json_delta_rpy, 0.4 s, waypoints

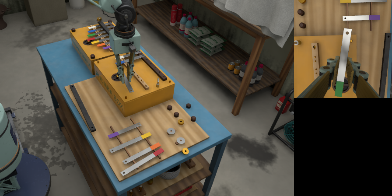R 699 -243 196, -1 -1 -100, -99 17 1, 20. Base. Camera 206 -1215 1072, 39 62 -68, 86 -51 3

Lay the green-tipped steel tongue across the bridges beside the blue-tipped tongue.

{"arm": {"position": {"x": 47.5, "y": 55.0, "z": 2.2}, "rotation": {"roll": 0.7, "pitch": -0.4, "yaw": 37.1}, "grip": 0.06}, "base": {"forward": 0.0, "left": 0.2, "turn_left": 0.0}}
